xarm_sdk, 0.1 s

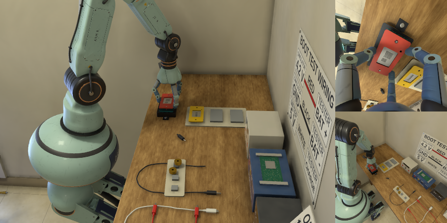R 248 164 45, 0 1 -100, 99 -12 0, 74, tips 0 -45 148, 37 21 147, -39 25 147. Camera 324 -1143 811, -6 85 -53, 100 4 -4
arm.set_servo_cartesian([248.2, 164.0, 44.9, -179.8, -0.3, 83.3])
arm.set_gripper_position(440)
arm.move_thumb(0.0, -45.1, 148.2)
arm.move_index(37.3, 21.0, 146.6)
arm.move_middle(-39.3, 24.7, 146.9)

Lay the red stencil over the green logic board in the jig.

arm.set_servo_cartesian([248.1, 163.9, 40.1, -179.8, -0.3, 83.3])
arm.set_gripper_position(350)
arm.move_thumb(0.0, -37.5, 147.4)
arm.move_index(32.9, 13.9, 145.6)
arm.move_middle(-37.9, 21.9, 146.7)
